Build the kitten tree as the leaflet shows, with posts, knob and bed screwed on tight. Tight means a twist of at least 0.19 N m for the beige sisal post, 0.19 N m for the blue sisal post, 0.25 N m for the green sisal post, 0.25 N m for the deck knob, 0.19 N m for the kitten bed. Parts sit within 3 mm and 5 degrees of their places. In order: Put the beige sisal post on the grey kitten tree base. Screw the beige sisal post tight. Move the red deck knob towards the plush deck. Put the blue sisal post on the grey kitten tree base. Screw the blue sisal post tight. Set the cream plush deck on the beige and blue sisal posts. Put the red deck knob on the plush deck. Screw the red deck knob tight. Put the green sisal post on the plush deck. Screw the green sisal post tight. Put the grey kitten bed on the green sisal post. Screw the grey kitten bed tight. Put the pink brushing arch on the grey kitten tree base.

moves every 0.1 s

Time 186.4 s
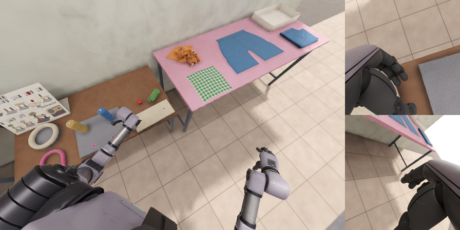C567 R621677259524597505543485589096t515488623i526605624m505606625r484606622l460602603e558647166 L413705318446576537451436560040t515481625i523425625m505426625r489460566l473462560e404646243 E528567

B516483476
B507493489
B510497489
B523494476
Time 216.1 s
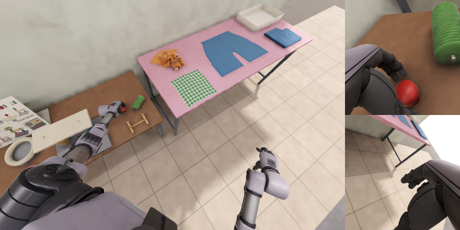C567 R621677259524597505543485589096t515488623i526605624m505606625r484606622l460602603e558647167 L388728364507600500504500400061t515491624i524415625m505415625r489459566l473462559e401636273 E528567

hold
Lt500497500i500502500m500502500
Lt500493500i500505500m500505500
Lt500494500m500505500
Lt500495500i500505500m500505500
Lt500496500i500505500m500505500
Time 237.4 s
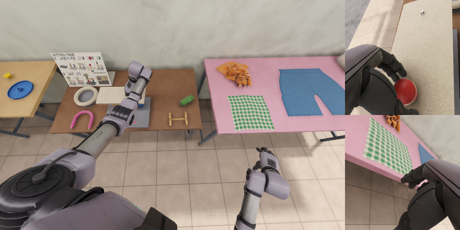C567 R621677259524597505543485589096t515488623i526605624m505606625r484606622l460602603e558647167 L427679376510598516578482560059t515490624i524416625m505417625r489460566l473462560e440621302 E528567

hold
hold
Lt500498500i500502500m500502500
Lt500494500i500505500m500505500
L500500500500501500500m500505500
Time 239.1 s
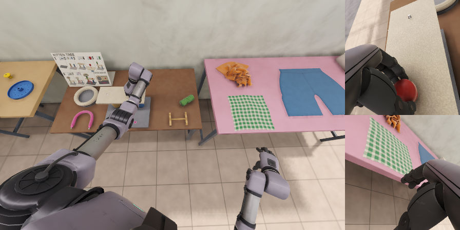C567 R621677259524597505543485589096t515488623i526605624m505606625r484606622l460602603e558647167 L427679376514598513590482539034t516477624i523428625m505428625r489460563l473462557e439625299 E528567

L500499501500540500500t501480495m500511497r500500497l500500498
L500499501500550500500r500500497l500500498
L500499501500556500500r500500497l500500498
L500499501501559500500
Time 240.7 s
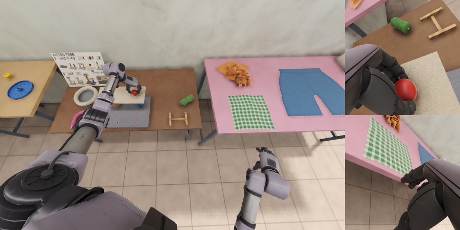C567 R621677259525597505543485589096t515488623i526605624m505606625r484606622l460602603e558647167 L427679376483598490403482482034t516477624i523428625m505428625r488458556l472460551e412621298 E528567

L500498499499535499500
L500498500499518500500
L500498500499506500500
hold
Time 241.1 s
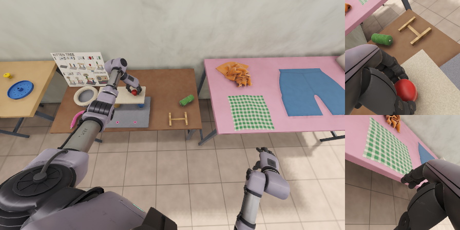C567 R621677259524597505543485589096t515488623i526605624m505606625r484606622l460602603e558647167 L427679376482598494402482506034t516477624i523428625m505428626r488458556l472460551e419615305 E528567

hold
Lt500485496i499509498m500508497r500499500
L500499501500499500500t500495499i500503499m500503499r500499500
L500499501500498500500t500501500i500499500m500499500r500501500
L500498501500496500500r500501500
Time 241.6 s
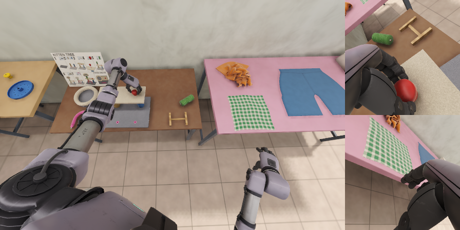C567 R621677259524597505543485589096t515488623i526605624m505606625r484606622l460602603e558647167 L427679376482598494402482504036t515478624i523427625m505427626r488457556l472460551e419615305 E528567

L500499501500491500500i500499500m500499500
L499500500500485500500t500501500
L499500500500473500500t500502500i500497500m500497500
L499501500500461500500t500507500i501493500m500494500r500501503l500501502
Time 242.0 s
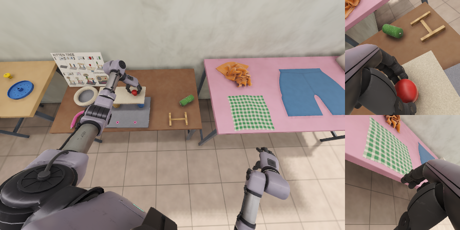C567 R621677259524597505543485589096t515488623i526605624m505606625r484606622l460602603e558647167 L427679376484598489404482480040t515480624i523425625m505425626r488458556l472460551e413620299 E528567

L499501500500452500500t500506500r500501505l500501504
L499501500500449500500i500498500r500501505l501502505
L500500500501447499500t500501500m500500499r500501506l500501505
L500500500501447499500r500501505l500501504
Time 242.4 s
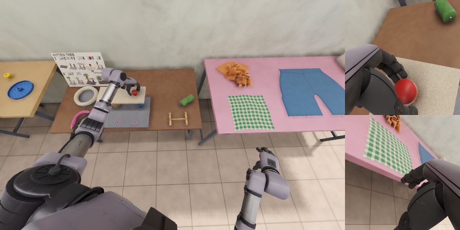C567 R621677259524597505543485589096t515488623i526605624m505606625r484606622l460602603e558647167 L427679376495598481442482420050t515486624i523420625m505420626r489460562l473462557e404628287 E528567

L499501500501448500500i500501500
L500501500500447500500
L500501500500447500500r500500501l500500501
L499501500500447501500
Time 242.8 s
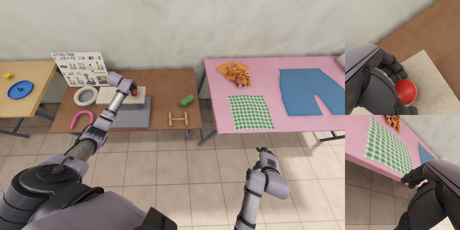C567 R621677259524597505543485589096t515488623i526605624m505606625r484606622l460602603e558647167 L427679376511598483515482403050t515486624i523421625m505421625r489460566l473463559e408635280 E528567

L499500500500448501500
L499500499500448501500
L500501499499448501500
L500501499499448501500
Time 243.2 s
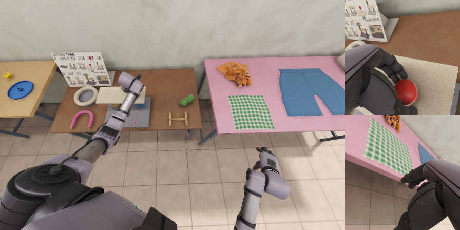C567 R621677259524597505543485589096t515488623i526605624m505606625r484606622l460602603e558647167 L427679376520598495579481442050t515486624i523421625m505421625r489460566l473463560e422637283 E528567

L501500499499448501500
L501500499499447501500
L501500499499448501500
L501500499499448501500
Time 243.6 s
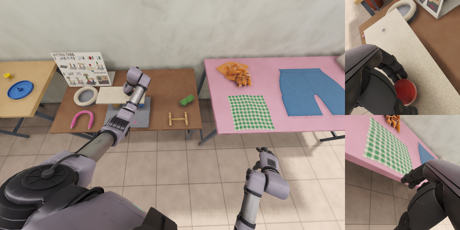C567 R621677259525597505543485589096t515488623i526605624m505606625r484606622l460602603e558647167 L427679376517598510597481514050t515486624i523421625m505421625r489460566l473463560e435631293 E528567

L501500498498456501500
L501499498498466501500
L500499499499482500500
hold
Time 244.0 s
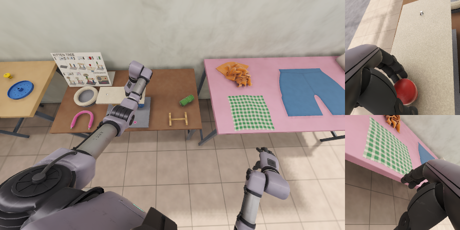C567 R621677259524597505543485589096t515488623i526605624m505606625r484606622l460602603e558647167 L427679376510598516579482559050t515486624i523421625m505421625r489460566l473463560e441621302 E528567

hold
hold
Lt500498500i500502500m500501500
Lt500495500i500505500m500504500
L500501500500501500500t500495500
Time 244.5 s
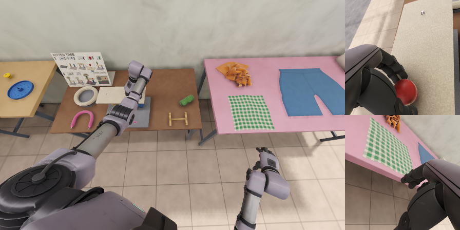C567 R621677259524597505543485589096t515488623i526605624m505606625r484606622l460602603e558647167 L427679376510598516578482559046t515484624i523423625m505422625r489460566l473463560e441621302 E528567

Lt500495500i500505500m500504501
L500500500500501500500t500496500i500505500m500504501
L500500500500502500500t500496500i500501500m500505500
L501500500500503500500t500496500m500501500
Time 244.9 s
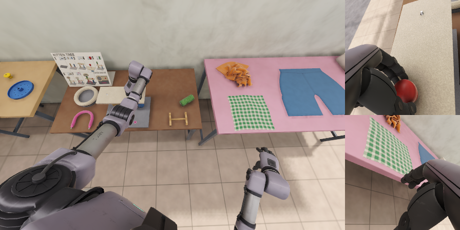C567 R621677259524597505543485589096t515488623i526605624m505606625r484606622l460602603e558647167 L427679376510598516580482558038t515479625i523427626m505427626r489460566l473463560e440621302 E528567

L501500500500505500500t500496499i500504499m500503499
L500500500500510500500t500489498i499509499m500507498r500500498l500500498
L500500501500518500500t501483496i499512498m500511497r500500497
L500500501500529500500t501481495i499512497r500500497l500500497
